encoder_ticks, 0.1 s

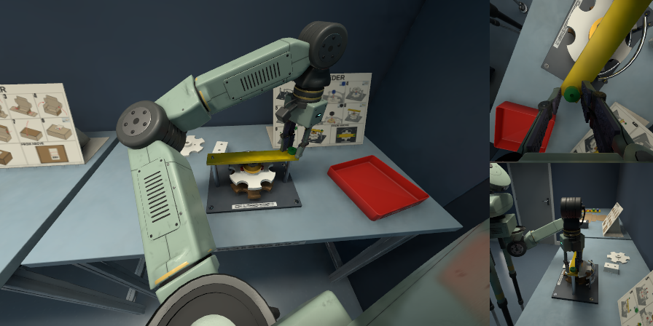R joints -7 110 65 102 64 109 155, 511 -323 165, 0 0 -100, 98 19 0, 35. Torso joints 607. Base. Head -25 43. Camera 231 -35 461, 66 -31 -69, -43 -90 0
1967,3294,2783,3212,2777,3289,3812,35,607,0,0,2048,1761,2542

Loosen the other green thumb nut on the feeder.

1942,3348,2821,3211,2738,3237,3534,0,607,0,0,2048,1761,2542
